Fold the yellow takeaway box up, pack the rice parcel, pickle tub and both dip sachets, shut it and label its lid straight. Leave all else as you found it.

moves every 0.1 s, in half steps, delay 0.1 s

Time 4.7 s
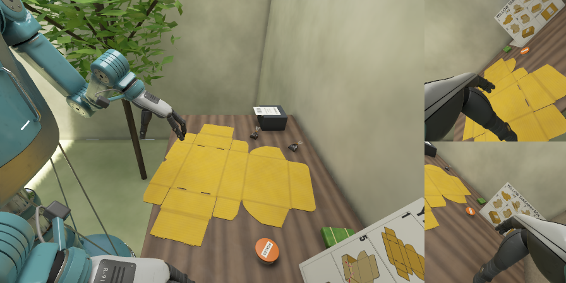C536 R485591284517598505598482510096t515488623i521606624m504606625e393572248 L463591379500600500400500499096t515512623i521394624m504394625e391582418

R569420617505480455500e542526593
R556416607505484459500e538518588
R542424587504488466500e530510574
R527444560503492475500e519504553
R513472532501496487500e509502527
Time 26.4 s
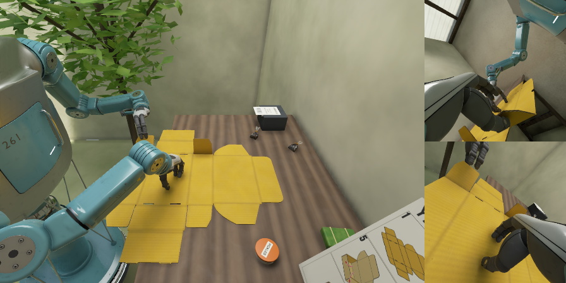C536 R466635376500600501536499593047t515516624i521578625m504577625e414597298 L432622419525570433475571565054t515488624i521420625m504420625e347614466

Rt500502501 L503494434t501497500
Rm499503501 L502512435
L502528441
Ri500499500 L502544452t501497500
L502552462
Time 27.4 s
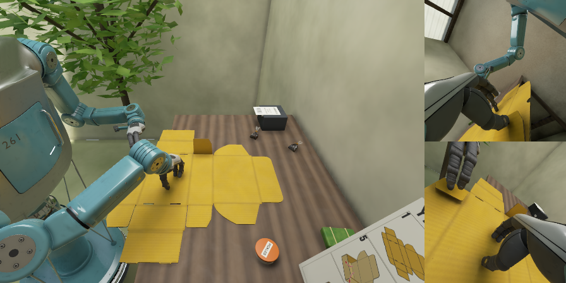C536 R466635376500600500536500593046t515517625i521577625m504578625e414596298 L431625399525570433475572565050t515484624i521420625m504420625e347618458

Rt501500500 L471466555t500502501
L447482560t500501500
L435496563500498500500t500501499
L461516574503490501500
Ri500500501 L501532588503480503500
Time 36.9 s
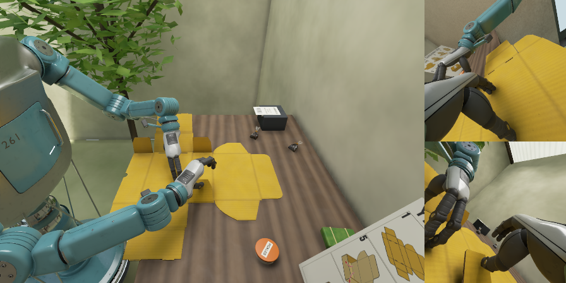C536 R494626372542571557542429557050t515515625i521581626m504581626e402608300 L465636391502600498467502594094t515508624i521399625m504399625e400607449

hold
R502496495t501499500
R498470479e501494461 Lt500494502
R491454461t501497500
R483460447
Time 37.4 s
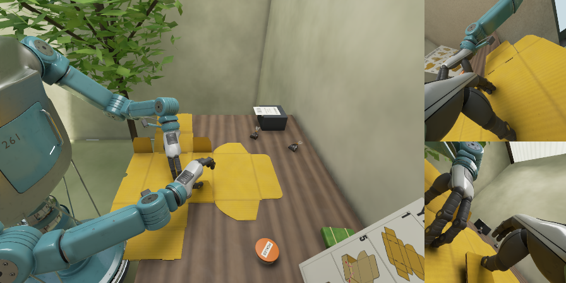C536 R493622369542571557542429557050t516515625i521581626m504581626e402608295 L465636391502600498467503594093t515507624i521399625m504399625e400607449

R464474439t500497500
R441488435t499499500
R422500437500490500500
R413510440501474502500 Lm497491500
R410516444503462501500
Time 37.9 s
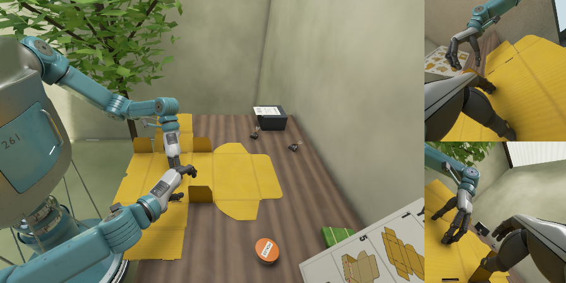C536 R478618354539571559539430559052t515513624i521581626m504581626e391610279 L465636391502600498467503594093t515507625i521399625m504399625e400607449

R411520445502454499500
R411520445502450499500
R412520443504450500500
R412528447503456501500 Lm496491500
R414542457503464501500 Lt500495500
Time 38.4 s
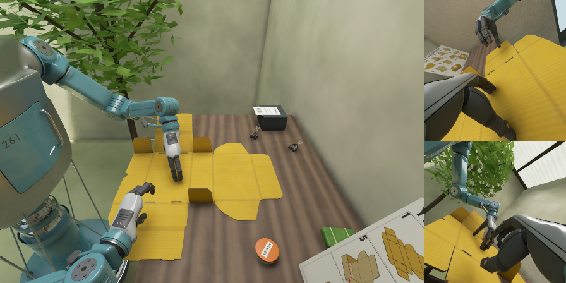C536 R449624339510570571509428569052t515513624i521581626m504581626e379609267 L465636391502600498467503594093t515507625i521399625m504399625e400607449

R420556474503474501500e463502483
R431568494
R450558520 Lm498494501
R474528547 Lt500494502m499497501
R493490552
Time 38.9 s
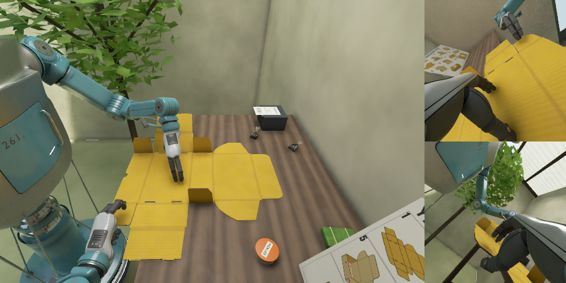C536 R432636341502569572502428569052t515513624i521581626m504581626e369611267 L465636391502600499466502594096t515508624i521399625m502394625e400607449

R502460536 Lt500493502m500499501
R503442523 Lm500500501
R503438524 Lm500501501
R504444535 Lm500502502
R502454547 Lm500503502
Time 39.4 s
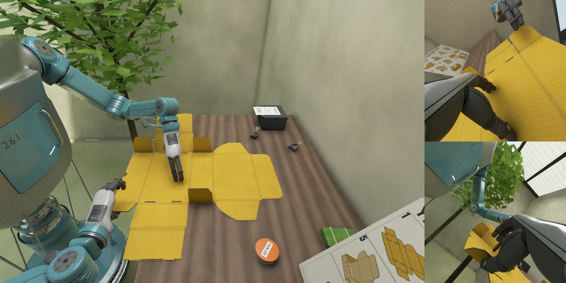C536 R432623349502569572502428569054t515512625i521581626m504581626e372610266 L466636390502600499466502594096t516508624i521399625m503394625e400607449

R502470558
R500486565t500503500e525506524 Lt499492502m500504502
R501504566 Lm500505502
R501522562500500500500 Lm501506502
R501538556t500503500
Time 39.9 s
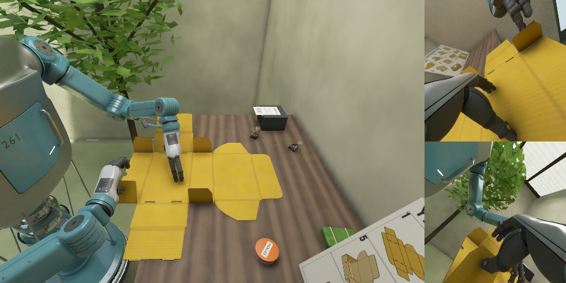C536 R432620366502569572502428569053t515513625i521581626m504581626e377613273 L466636390502600498466502594096t516509624i521399625m503395625e400607449

R501552545 Lt499491502m501507502
R501546530 Lm501508502
R501526513 Lt498491502m501509502
R500494496
R498466479t500499500 Lt498490502m501510502
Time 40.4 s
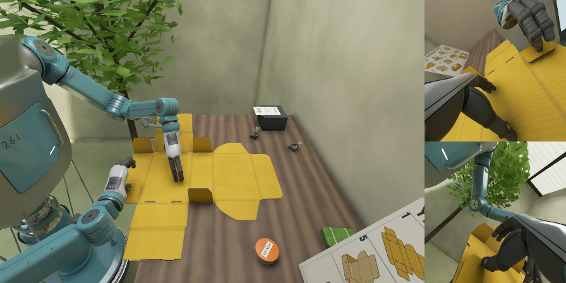C536 R431627372502569572502428569050t515515625i521581626m504581626e377616279 L466636390502600498466502594096t516509624i521399625m504395625e400607449

R491454463t500499500 Lm501510502
R482460449t500498500 Lm501511503
R463474442 Lm501512503
R439488441 Lt498489502
R437506463498514501500 L495532504m501513502
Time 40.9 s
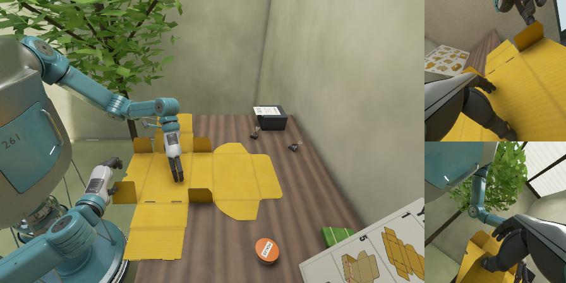C536 R422618359502569572502428569051t515514625i521581626m504581626e368611266 L466636390502600498466503594096t516509624i521399625m504396625e400607449

R460526501494538502500
R484536530495552504500 Lt498488502m501514502
R495532541496554502500e425520533
R502534542496552502500e408538576 Lt498487502m502515502
R505548543494548502500e401542607
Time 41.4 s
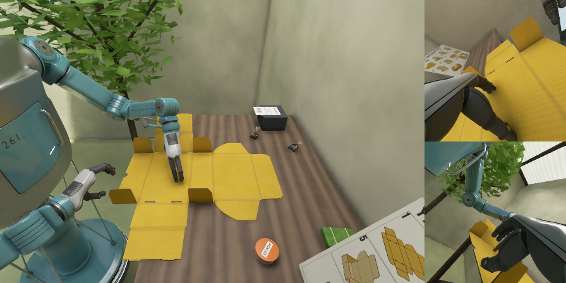C536 R417626364529572562532431565052t515514625i521581626m504581626e345614270 L466636390502600498466503594096t515509624i521399625m504396625e400607449

R515560542494540500500e421532610 Lm502516501
R531556535496522500500e480524573 Lt498486502
R548538524e530520537 Lm502517501
R555510512e546518522 Lt498486503m501516502
R548482506e535514522 Lm501515502
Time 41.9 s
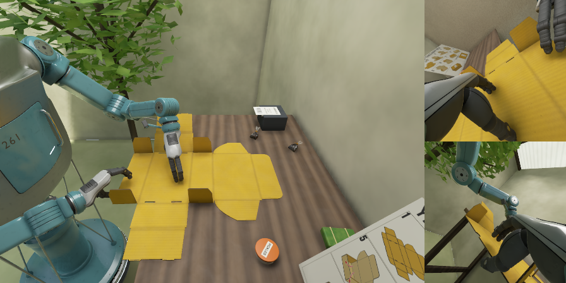C536 R426637372540574554544433560052t516513625i521581626m504581626e342620287 L466636390502600499466502594094t515508624i521399625m505399625e401607449

R530458501e519510525
R523444499e512508525
R526442500t495505500e519508525
R532444500t494506500e533508523 Lm501514502
R541452501t494507500e550508512
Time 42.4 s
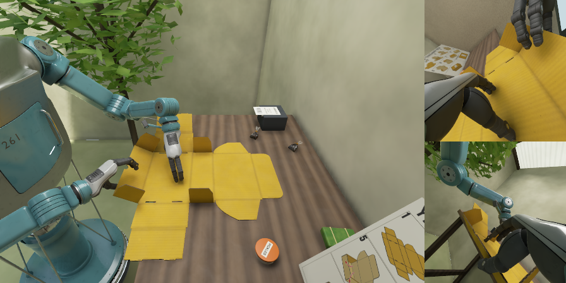C536 R432624372540574554545433559055t517510625i521581626m504581626e346623294 L466636390502600498466502594093t514507625i521399625m504399625e400607449

R550460501e561506506 Lt499488502
R556470501t496506500e569502496
R555480502t496507499e569496485 Lt500489502m501513502
R537490500t496508499
R508494499t496508499
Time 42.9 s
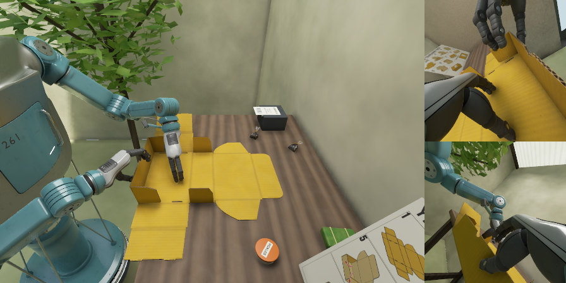C536 R443618373539574554545433560054t516511625i521581626m504581626e359623294 L466635390502600498466502594093t514507625i521399625m504400625e400607449

R475494497t496508499
R449496492t496508499 Lt500490502m502512502
R426498483
R421502465t498504500
R441514433t500501500
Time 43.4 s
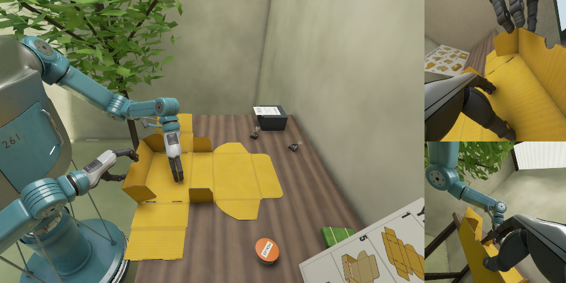C536 R431616370540574554544433559047t512518624i521581626m504581626e351622291 L466635390502600498466503594093t515507625i521399625m504400625e400606449

R464524407500498500500t502497501
R482530397500492500500t503495501e495418349 Lt500491501m501512502
R493528408501492502500t503495501 Lm501511502
R503518445499496503500t502496500
Lt500491502
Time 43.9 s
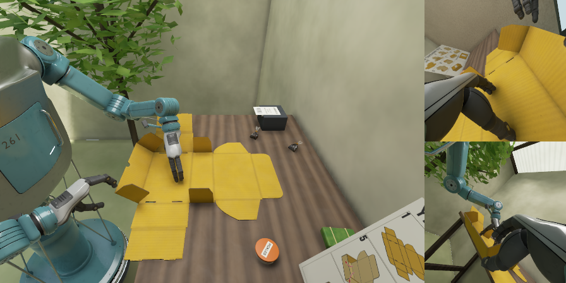C536 R423622346538574555542433561051t515514625i521580626m504581626e345603255 L466635390503600498466503594093t515507624i521399625m504400625e400607449

R503502501
Lm501510502
R503502497500498500500
R506508483500492500500
R512514467500490500500e542448449
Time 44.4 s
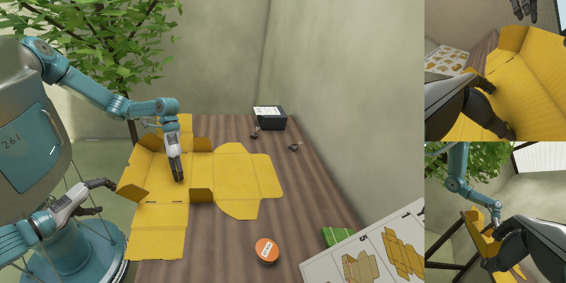C536 R423623346537574556541433562052t515513625i521581626m504581626e345602254 L466635390503600498466503594093t515507624i521399625m504400626e400607449

R518518458498490501500
R517516461498488501500 Lt501492501
R516514459500486500500 Lm500509501
R523524439499480503500
R533534417499472503500 Lt501492502
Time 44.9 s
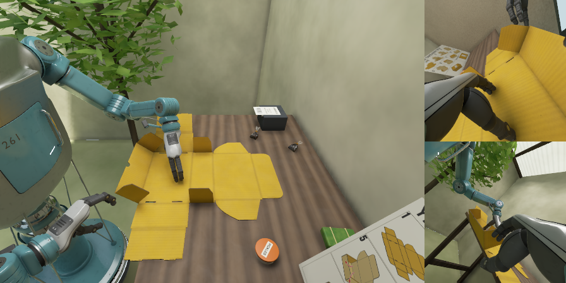C536 R427627334530575559533434567052t515513625i521580626m504581626e349597249 L466635390502600498466503594093t515507624i521399625m504400625e401607449

R550540415500472500500
R565546431500476500500 Lt501492502m501508502
R576542465498486501500
R578530496e579518529
R564502515
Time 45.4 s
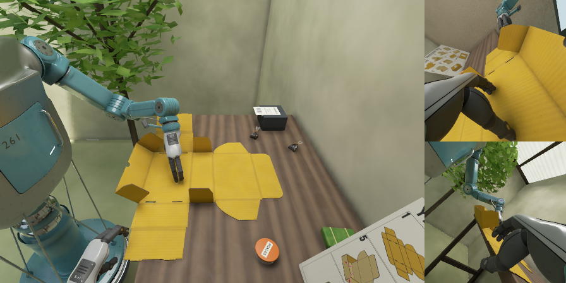C536 R443637319518575564520434572052t515513625i521580626m504581626e366604257 L466635390502600498466502594093t515507624i521399625m504400625e401607449

R547472520 Lt501493502
R527440519 Lm501507502
R511416517t500501500
R503408523
R500408532e516470476 Lt501494501
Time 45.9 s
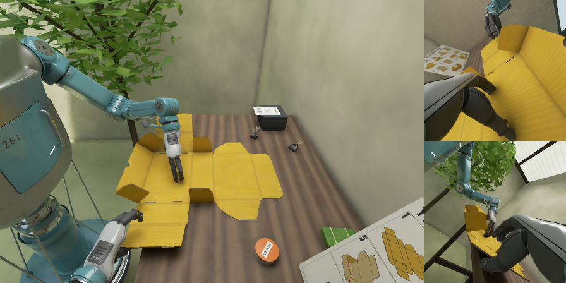C536 R450621324518576563520434573053t515512625i521580626m504581626e372600254 L466636390502600498466503594092t515506625i521399625m504400625e400607449

R502414547e524472484
R500422558e532478494 Lt501495501
R500432569t500502500 Lm501506502
R499440578
R500452586
